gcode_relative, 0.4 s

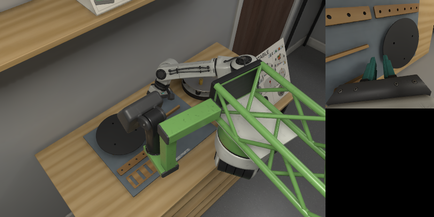R 858 -12 99, -6 48 -88, -13 87 48, 22. Base. Camera 106 369 1120, 55 -32 -77, -52 -85 -1

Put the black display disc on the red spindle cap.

G91 G1 X7.0 Y14.0 Z-18.7 A16.7 B2.2 C-0.5 S21.7
